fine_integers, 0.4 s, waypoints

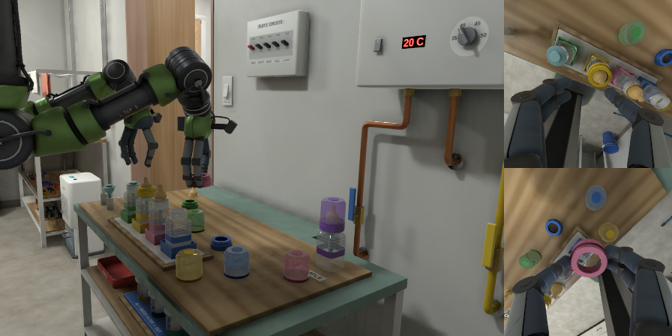R 422 -265 217, 0 -1 -100, -70 -72 1, 48, tips 0 -33 145, 12 32 147, -12 33 146. L 392 25 215, -1 -1 -100, 33 -94 1, 49, tips 0 34 145, 12 -33 146, -12 -32 147. Base. Camera 11 -1039 400, 57 80 -18, 81 -58 2
42160,-26534,21663,29014,-11803,14,4793,0,-3255,14490,1152,3238,14651,-1152,3257,14623,39207,2465,21507,30868,5313,-182,4897,0,3355,14524,1151,-3257,14649,-1152,-3246,14658,0,0,0

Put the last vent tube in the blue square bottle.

40421,-12822,23534,28724,-12495,0,3300,0,-2582,14358,1152,2551,14557,-1152,2667,14527,38540,16617,19235,30814,6114,-95,4911,0,3369,14522,1151,-3271,14643,-1152,-3258,14651,0,-5,1
